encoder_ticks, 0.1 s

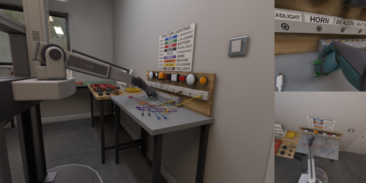R joints -30 75 200 -33 -29 83, 777 395 805, 27 45 -85, 93 -36 10, 9, tips 15 28 122, 15 68 123, 6 36 87, -9 32 78, -18 32 70. Torso joints 634. Base. Camera 334 -853 1074, 23 96 -17, 97 -23 2
1703,2901,200,1669,1718,2996,9,15,28,122,15,68,123,6,36,87,-9,32,78,-18,32,70,634,0,0,2048

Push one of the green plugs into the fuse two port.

1702,2890,206,1654,1727,3012,4,15,32,122,15,65,123,6,36,87,-9,31,78,-18,32,70,634,0,0,2048
